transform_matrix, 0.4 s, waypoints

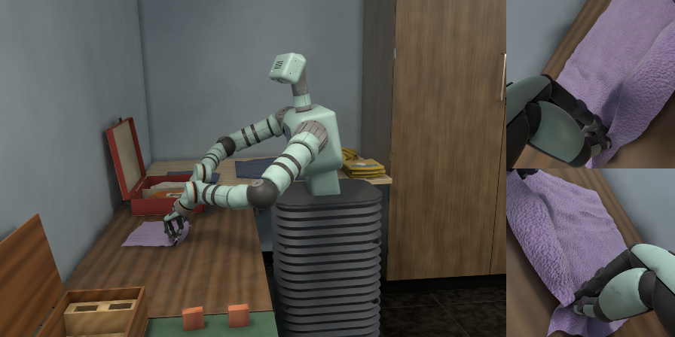R 547 48 26, -1 1 -100, 93 37 0, 0, tips 12 32 105, 18 41 105, 2 41 105. L 564 214 26, 0 -1 -100, -93 37 0, 0, tips 13 -27 103, 18 -36 103, 4 -36 104. Base. Camera 361 1755 625, -5 -97 -23, -100 6 -3
right matrix: -0.369 0.929 -0.008 0.547 0.929 0.369 0.007 0.048 0.010 -0.005 -1.000 0.026; gripper: 0.000; thumb: 0.012 0.032 0.105; index: 0.018 0.041 0.105; middle: 0.002 0.041 0.105
left matrix: -0.369 -0.930 0.002 0.564 -0.930 0.369 -0.009 0.214 0.008 -0.005 -1.000 0.026; gripper: 0.000; thumb: 0.013 -0.027 0.103; index: 0.018 -0.036 0.103; middle: 0.004 -0.036 0.104
base: 0.000 0.000 0.000

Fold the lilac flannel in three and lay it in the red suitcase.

right matrix: -0.369 0.929 -0.014 0.501 0.929 0.369 0.014 0.075 0.018 -0.008 -1.000 0.023; thumb: 0.015 0.056 0.095; index: 0.016 0.026 0.098; middle: 0.004 0.034 0.102
left matrix: -0.374 -0.927 0.001 0.516 -0.927 0.374 -0.005 0.243 0.005 -0.003 -1.000 0.024; thumb: 0.016 -0.051 0.093; index: 0.015 -0.021 0.094; middle: 0.004 -0.028 0.099
